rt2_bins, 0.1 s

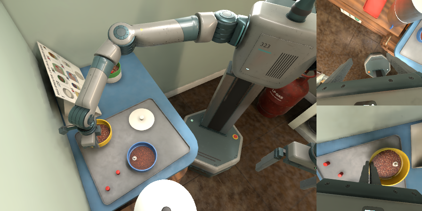R 641 -597 67, 0 0 -100, -85 -53 0, 5. L 561 99 318, 0 0 -100, 0 -100 0, 128. Base. Camera 869 -239 902, -55 -18 -81, -38 92 6

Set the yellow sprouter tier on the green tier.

0 108 126 137 127 127 130 254 128 128 128 128 128 128 0 128 128 128
